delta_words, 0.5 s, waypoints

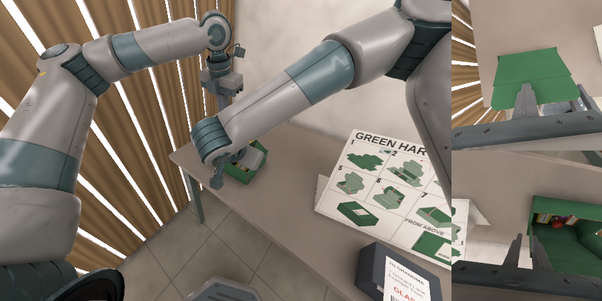R 92 356 361, 44 70 56, -78 -1 62, 24. L -2 289 482, 9 99 11, 79 0 -62, 0. Base. Head 13 42. Camera 527, 0 67 74, 100 0 0

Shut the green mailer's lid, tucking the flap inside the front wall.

R right 110 away 50 tipnear 23 tipleft 18 open 45 L left 15 down 25 near 25 tipaway 0 B500500500
